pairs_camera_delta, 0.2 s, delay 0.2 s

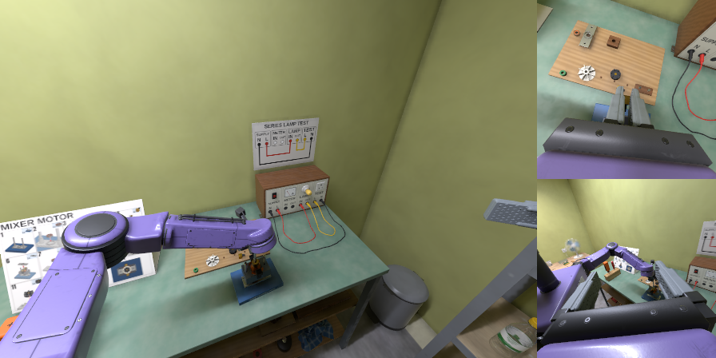R 265 63 186, -91 -14 39, 41 -46 79, 94. L -84 225 682, -30 36 89, 89 -22 39, 13. Base. Camera 1512, 0 -87 -50

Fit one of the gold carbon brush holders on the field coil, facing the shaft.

R: position x=+0 y=+0 z=+0 | L: position x=+25 y=+31 z=-14 rotation rx=-0.5 ry=+2.1 rz=+1.2 grip=-13 | base forward=+0 left=+0 turn_left=+0.0
